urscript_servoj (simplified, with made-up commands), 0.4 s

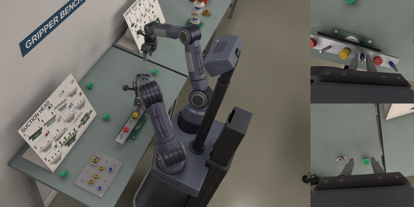R joints 3 30 -27 82 -6 62 -14, 482 -421 132, 0 -1 -100, -16 -99 1, 52. L joints -40 39 5 105 -22 53 72, 349 -49 110, 0 0 -100, 21 -98 -1, 24. Torso joints 539. Base. Camera -67 1016 1571, 19 -60 -77, -90 -43 12
right: servoj([0.0533, 0.5181, -0.4645, 1.4365, -0.1106, 1.0803, -0.2410])
right: rq_move(134)
left: servoj([-0.6918, 0.6784, 0.0828, 1.8376, -0.3856, 0.9180, 1.2526])
left: rq_move(200)
set_torso([0.539])
set_base([0.000, 0.000, 0.0000])

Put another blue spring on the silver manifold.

left: servoj([-0.6891, 0.5875, 0.0990, 1.8170, -0.3556, 1.0254, 1.2173])
